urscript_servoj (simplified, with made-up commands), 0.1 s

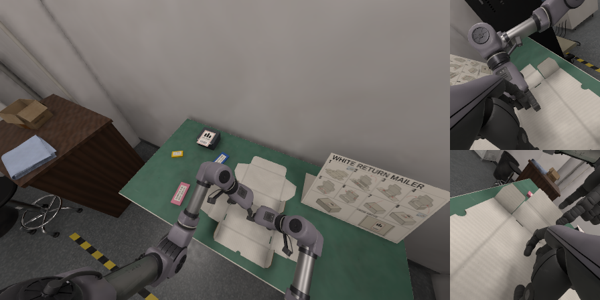R joints 5 -2 94 -143 91 90, 416 -53 893, 14 4 -99, -1 100 3, 30, tips 16 16 108, 24 78 110, 5 43 74, -11 40 66, -27 38 59. L joints 14 -4 102 -146 110 105, 412 50 985, 0 2 -100, 0 100 2, 60, tips 15 5 125, 25 -97 126, 5 -43 74, -11 -40 66, -27 -37 60. Torso joints 545. Base. Camera 226 32 1649, 52 25 -81, 44 -90 0
right: servoj([0.0923, -0.0279, 1.6343, -2.4883, 1.5902, 1.5783])
right: rq_move(175)
right: set_thumb([0.016, 0.016, 0.108])
right: set_index([0.024, 0.078, 0.110])
right: set_middle([0.005, 0.043, 0.074])
right: set_ring([-0.011, 0.040, 0.066])
right: set_little([-0.027, 0.038, 0.059])
left: servoj([0.2360, -0.0725, 1.7772, -2.5397, 1.9272, 1.8303])
left: rq_move(96)
left: set_thumb([0.015, 0.005, 0.125])
left: set_index([0.025, -0.097, 0.126])
left: set_middle([0.005, -0.043, 0.074])
left: set_ring([-0.011, -0.040, 0.066])
left: set_little([-0.027, -0.037, 0.060])
set_torso([0.545])
set_base([0.000, 0.000, 0.0000])

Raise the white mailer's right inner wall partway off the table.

right: servoj([0.0965, 0.1138, 1.6529, -2.3286, 1.5950, 1.5992])
right: rq_move(176)
right: set_thumb([0.015, 0.015, 0.108])
right: set_index([0.023, 0.078, 0.110])
left: servoj([0.2070, -0.0945, 1.7330, -2.5813, 1.8725, 1.7814])
left: rq_move(72)
left: set_thumb([0.015, 0.012, 0.124])
left: set_index([0.026, -0.105, 0.125])
left: set_middle([0.005, -0.043, 0.075])
